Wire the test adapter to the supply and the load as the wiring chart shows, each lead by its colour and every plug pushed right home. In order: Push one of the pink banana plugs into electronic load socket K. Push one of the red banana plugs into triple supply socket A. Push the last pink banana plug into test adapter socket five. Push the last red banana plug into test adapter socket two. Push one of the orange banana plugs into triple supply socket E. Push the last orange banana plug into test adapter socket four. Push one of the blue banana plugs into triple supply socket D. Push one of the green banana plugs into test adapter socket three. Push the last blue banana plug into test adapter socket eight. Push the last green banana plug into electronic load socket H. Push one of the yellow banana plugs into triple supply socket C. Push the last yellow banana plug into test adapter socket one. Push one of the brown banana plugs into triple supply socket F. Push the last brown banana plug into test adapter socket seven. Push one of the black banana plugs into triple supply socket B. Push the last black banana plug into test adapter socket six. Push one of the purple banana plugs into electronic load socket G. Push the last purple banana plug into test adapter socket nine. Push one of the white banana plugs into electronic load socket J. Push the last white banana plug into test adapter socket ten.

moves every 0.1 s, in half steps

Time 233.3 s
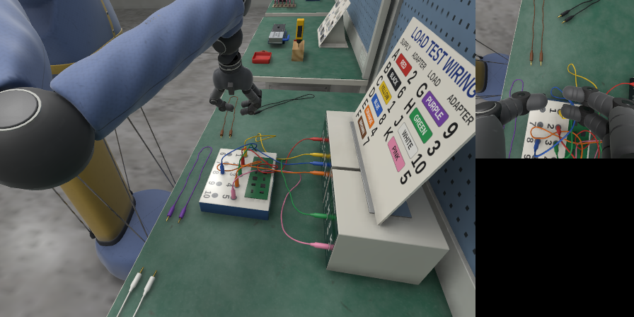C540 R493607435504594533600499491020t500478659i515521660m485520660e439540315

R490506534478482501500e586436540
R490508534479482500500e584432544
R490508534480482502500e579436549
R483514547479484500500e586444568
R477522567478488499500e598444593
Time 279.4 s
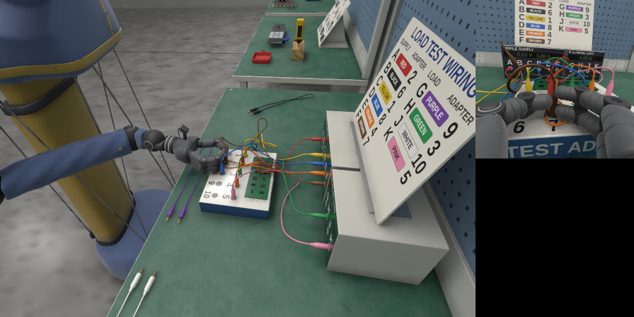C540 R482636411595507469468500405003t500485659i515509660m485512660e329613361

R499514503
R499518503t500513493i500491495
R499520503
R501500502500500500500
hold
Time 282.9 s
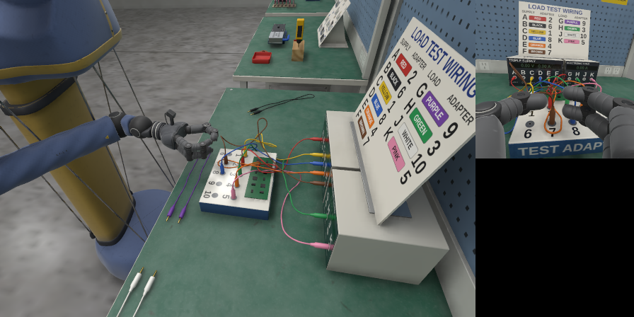C540 R474620414595507469469500405021t500478659i515521660m485522661e323611360

R511430510504470514500e506444399
R509452511503464517500m500499500e526428371
R511474510503464517500
R511490510500466516500
R511494510498468517500
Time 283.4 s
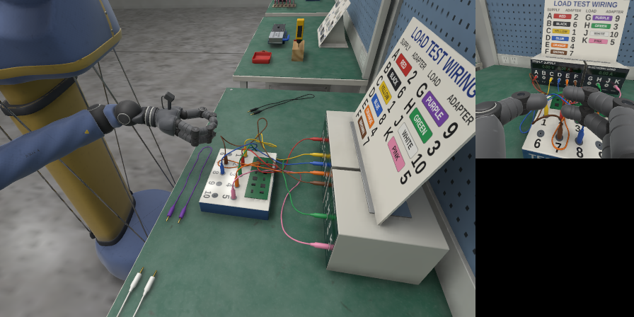C540 R477610417598521498498500400021t500478659i515521660m485521660e329595332

R512494512499468519500
R512492512499468519500
R511494510497466518500
R511494510495466519500
R511494510495466519500
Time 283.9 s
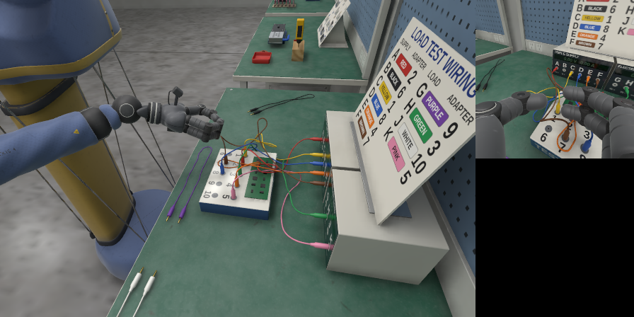C540 R480609421590537524526499403020t500478659i515521660m485521660e348568305

R511494510495466519500
R511494510493466520500
R512494509491464519500
R512494509489464520500
R512494509488462519500
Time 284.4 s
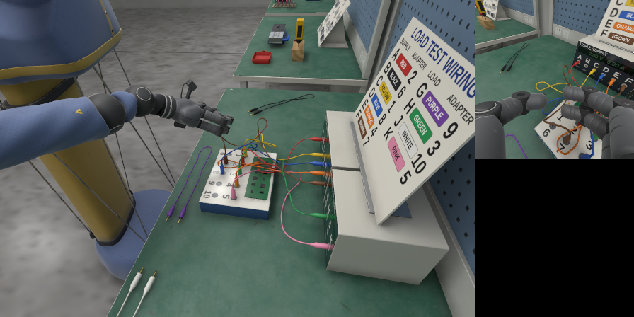C540 R483608424572553545554499416020t500478659i515521660m485521660e367542290

R512494509488462519500
R513494511486464520500
R514492513485464518500
R514492513482464517500
R515492514481462516500
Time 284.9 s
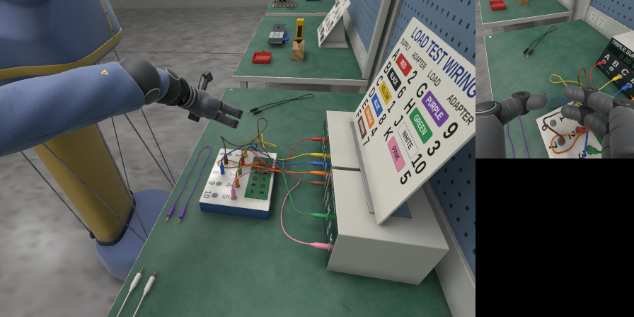C540 R486607427546568557578499438020t500478659i515521660m485521660e383539291

R517494513481462516500
R516494516479462515500
R517492518475460512500
R517492520474458511500
R517492520474458511500
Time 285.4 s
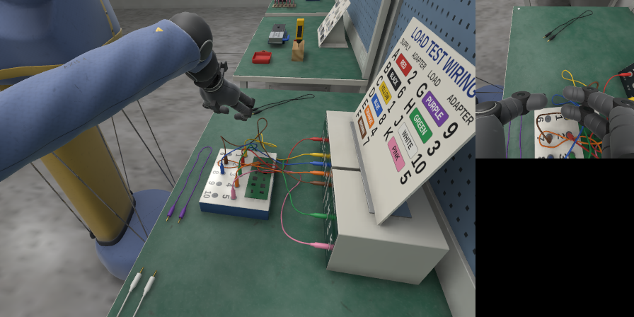C540 R490607431519582554595498470020t500478659i515521660m485521660e409546301

R516492519477462509500
R512492516480468505500
R508494514483470503500
R506494515485472502500
R507494517484472500500e570474533
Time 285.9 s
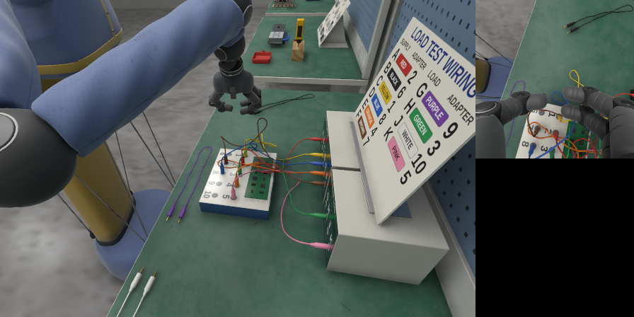C540 R493606434501590543600499501020t500478659i515521660m485521660e431547313

R508496518484472500500e575448526
R510498517486468499500e575434526
R508498521485460497500e577428529
R509498523486454496500e581424539
R507500524486450496500e575430542
